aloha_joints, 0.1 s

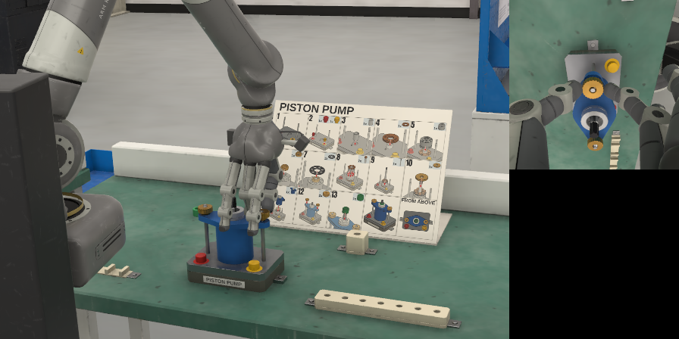R joints 38 22 3 121 -13 43 149, 430 -259 156, 0 0 -100, -97 23 0, 27, tips 0 -28 176, 30 94 176, 0 23 178, -30 94 176. Torso joints 841. Base. Camera -1073 -659 745, 92 25 -31, 25 -97 -4
[0.661, 0.382, 0.057, 2.108, -0.232, 0.757, 2.593, 0.18, 0.000, -0.028, 0.176, 0.030, 0.094, 0.176, 0.000, 0.023, 0.178, -0.030, 0.094, 0.176, 0.841, 0.000, 0.000, 0.000]

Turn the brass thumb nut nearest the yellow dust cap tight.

[0.739, 0.383, 0.143, 2.104, -0.286, 0.765, 2.175, 0.20, 0.000, -0.029, 0.176, 0.030, 0.094, 0.176, 0.000, 0.024, 0.178, -0.030, 0.094, 0.177, 0.842, 0.000, 0.000, 0.000]
